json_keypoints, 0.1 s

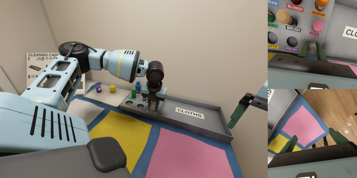R 498 19 203, 0 0 -100, 0 -100 0, 110. L 525 370 57, 19 10 -98, 49 -87 0, 29. Base. Head 55 30. Camera 190 74 408, 50 71 -50, 82 -57 0
{"right": {"points": [498.1, 18.9, 323.4, 498.2, 84.0, 203.4, 498.2, -46.0, 203.4]}, "left": {"points": [502.3, 357.8, 174.7, 536.5, 348.6, 57.5, 512.7, 391.3, 57.4]}, "base": [0.0, 0.0, 0.000], "head": [0.961, 0.523]}

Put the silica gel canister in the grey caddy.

{"left": {"points": [502.3, 357.8, 170.3, 535.7, 350.1, 53.0, 513.5, 389.8, 52.9]}, "head": [0.960, 0.522]}
